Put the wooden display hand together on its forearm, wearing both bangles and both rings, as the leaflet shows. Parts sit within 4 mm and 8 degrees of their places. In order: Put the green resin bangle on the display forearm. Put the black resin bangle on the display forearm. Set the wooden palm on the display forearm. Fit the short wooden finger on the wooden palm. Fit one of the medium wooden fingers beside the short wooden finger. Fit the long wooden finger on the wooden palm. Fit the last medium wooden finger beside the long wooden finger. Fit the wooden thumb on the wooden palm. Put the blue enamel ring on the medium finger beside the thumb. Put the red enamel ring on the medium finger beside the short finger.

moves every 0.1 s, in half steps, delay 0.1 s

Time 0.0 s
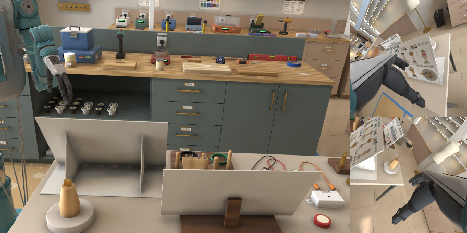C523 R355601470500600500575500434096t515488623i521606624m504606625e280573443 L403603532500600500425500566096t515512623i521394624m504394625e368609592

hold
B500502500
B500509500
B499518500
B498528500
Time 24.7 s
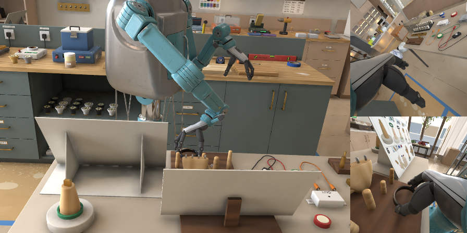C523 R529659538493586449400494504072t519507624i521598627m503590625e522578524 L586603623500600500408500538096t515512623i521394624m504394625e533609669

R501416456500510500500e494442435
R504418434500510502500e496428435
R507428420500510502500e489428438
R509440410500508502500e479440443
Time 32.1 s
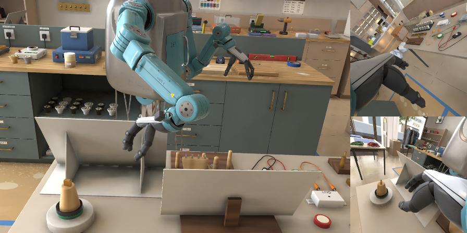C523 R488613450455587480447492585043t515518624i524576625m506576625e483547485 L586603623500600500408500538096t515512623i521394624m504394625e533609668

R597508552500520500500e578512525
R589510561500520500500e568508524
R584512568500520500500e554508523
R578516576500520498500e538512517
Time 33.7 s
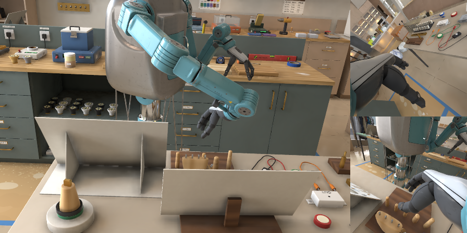C523 R539626516451587503493492599044t515517624i524576625m506576625e506556496 L586603623500600500408500538096t515512623i521394624m504394625e533609669

hold
hold
hold
hold
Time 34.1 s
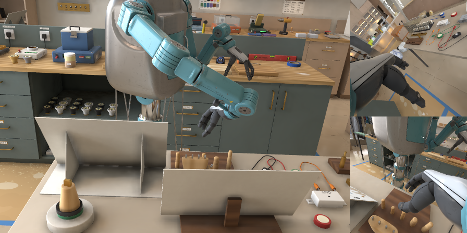C523 R539627518451587503493492599044t515517624i524576625m506576625e506556496 L586603623500600500408500538096t515512623i521394624m504394625e533609669

hold
R498498502499510494500
R494496503497522488500
R491494505498530484500
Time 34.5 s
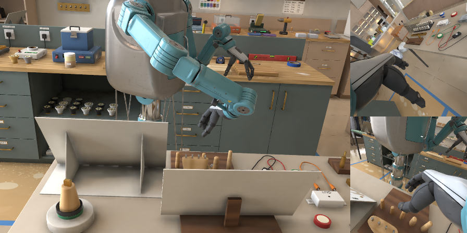C523 R539627519456589506500494600044t515517624i524576625m506576625e501555493 L586603623500600500408500538096t515512623i521394624m504394625e533609669

R491494505496532481500
R491494505494534481500
R492494503494534479500
R492494503494534481500
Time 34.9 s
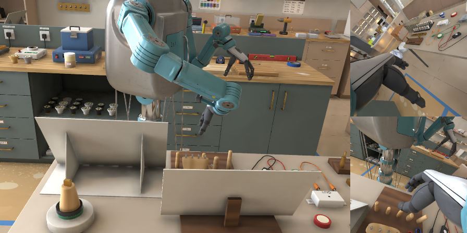C523 R538626520468594511520496598044t515517624i524576625m506576625e490553488 L586603623500600500408500538096t515512623i521394624m504394625e533609669

R492496503492532481500
R492496503490532483500
R492496501490534483500
R494496499490534483500
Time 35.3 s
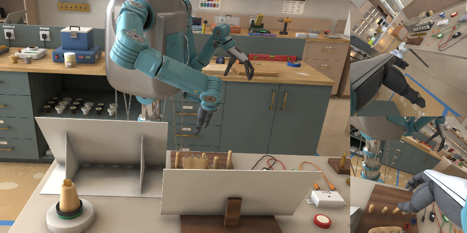C523 R536625521485598510545498589044t515517624i524576625m506576625e472549484 L586603623500600500408500538096t515512623i521394624m504394625e533609669

R492498499488532484500
R492498501486532486500
R494498499488534486500
R494498497491534491500
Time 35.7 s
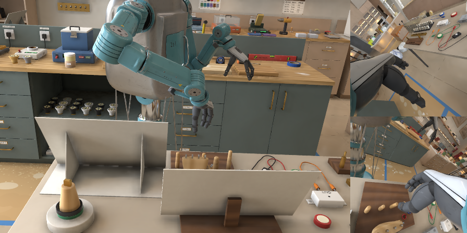C523 R536625520498600502565500576044t515517624i524576625m506576625e461545484 L586603623500600500408500538096t515512623i521394624m504394625e533609669

R495498495495536495500
R497498496498538498500
R497500494500538498500
R495500491500538500500
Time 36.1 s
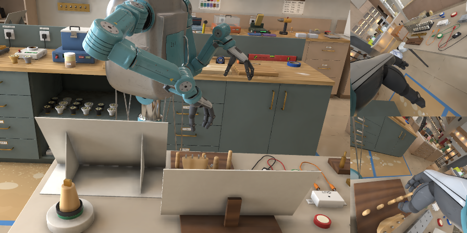C523 R535624519500600500583500556044t515517624i524576625m506576625e455543485 L586603623500600500408500538096t515512623i521394624m504394625e533609669

R495500491500540500500
R497500490500540500500
R497500490500540500500
R497502488500540500500
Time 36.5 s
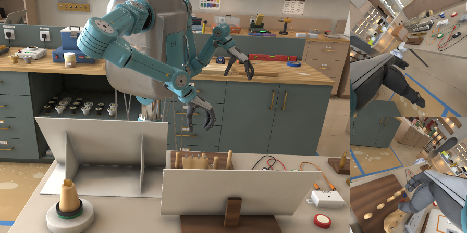C523 R534624517500600500595500530044t515517624i524576625m506576625e452543485 L586603623500600500408500538096t515512623i521394624m504394625e533609669

R497502488500538500500
R497502488500538500500
R497504488500540500500
R498504486500540500500
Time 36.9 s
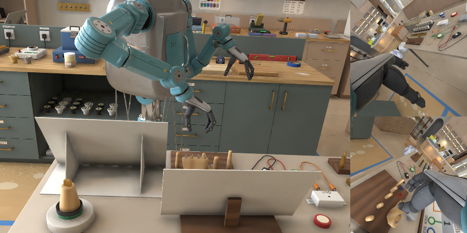C523 R533625515500600500600500506044t515517624i524576625m506576625e451543485 L586603623500600500408500538096t515512623i521394624m504394625e533609669

R497504488500538500500
R497504488500538500500
R497506488500540500500
R497506488500540500500e517504496
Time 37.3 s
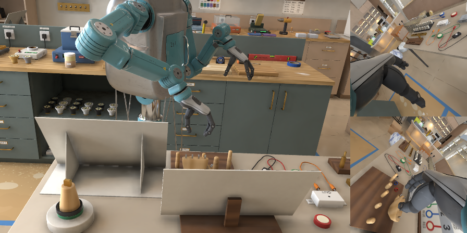C523 R533626512500600500597500474044t515517624i524576625m506576625e452545485 L586603623500600500408500538096t515512623i521394624m504394625e533609669

R498508486500538500500
R500506486500538500500
R497510488500540500500
R497508488500538500500
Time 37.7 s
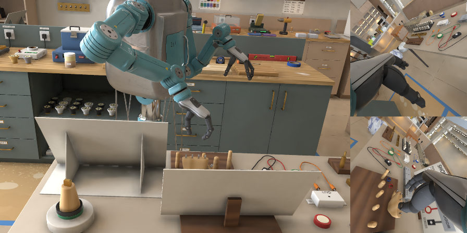C523 R532627509500600500587500451044t515517624i524576625m506576625e455546485 L586603623500600500408500538096t515512623i521394624m504394625e533609669

R497508488500538500500
R499510488500538500500
R499512488498540500500
R499512490498538502500
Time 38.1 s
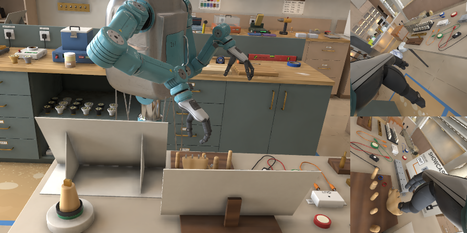C523 R532630506501600500568500426044t515517624i524576625m506576625e461550485 L586603623500600500408500538096t515512623i521394624m504394625e533609669

R499512490500538502500
R499514490500538500500
R499514490500538500500
R499514494500538500500
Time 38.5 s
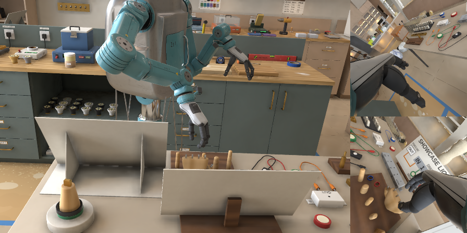C523 R532632504500600500545500411044t515517624i524576625m506576625e467555486 L586603623500600500408500538096t515512623i521394624m504394625e533609669

R499516494500540500500
R499518494500540500500e536518506
R499520494500536502500
R501522494498528502500
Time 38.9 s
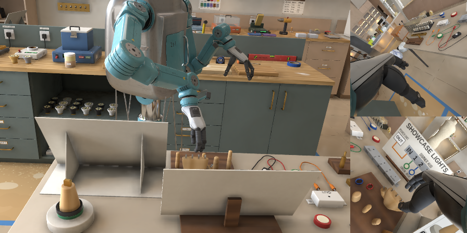C523 R532635503500600500521500402044t515517624i524576625m506576625e472558487 L586603623500600500408500538096t515512623i521394624m504394625e533609669

R500526496500518500500
R500518498500508500500
hold
hold
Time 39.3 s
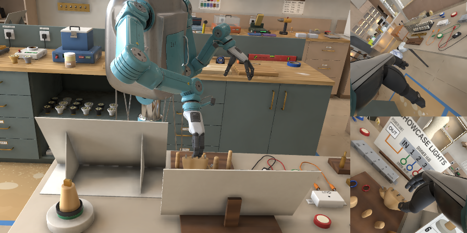C523 R532640502500600500510500400044t515517624i524576625m506576625e476561488 L586603623500600500408500538096t515512623i521394624m504394625e533609669

R500518500500510500500
R502536500500518500500
R502550500500514500500
R500554500500506500500
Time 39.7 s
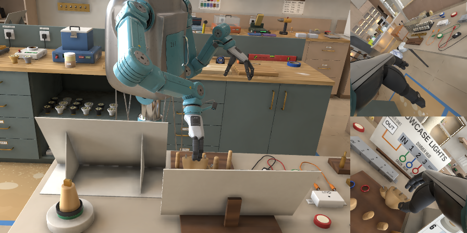C523 R532646502500600500501500400044t515517624i524576625m506576625e479566490 L586603623500600500408500538096t515512623i521394624m504394625e533609669

R498548500
R500536500
R500520500
R500506500
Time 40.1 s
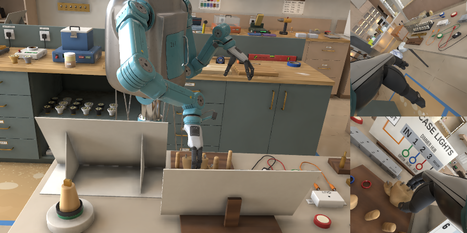C523 R532654502500600500501500400044t515517624i524576625m506576625e480569492 L586603623500600500408500538096t515512623i521394624m504394625e533609669

hold
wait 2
Rt500506500i500495500m500495500
Rt500511500i500489500m500489500
Rt500512500i500488500m500488500
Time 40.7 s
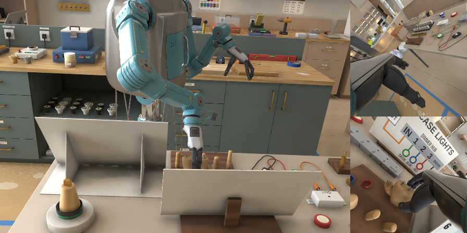C523 R532654502500600500501500400038t515520624i524574625m506573625e480569492 L586603623500600500408500538096t515512623i521394624m504394625e533609669

Rt500511500i500489500m500489500
Rt500503499i500499499m500500499
Rt501511496i499497498m500497497
Rt502519493i498494497m499494496
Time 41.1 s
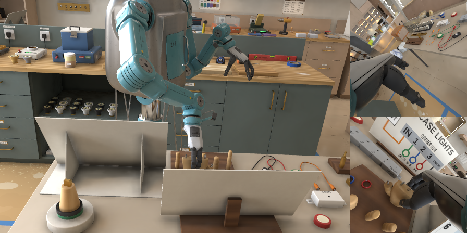C523 R532654502500600500501500400025t515526625i524566625m507567625e480569492 L586603623500600500408500538096t515512623i521394624m504394625e533609669

Ri499492498m499492497
R500490500t501518495i499490498m499490497
R500472500
R498450498500502500500e494472485
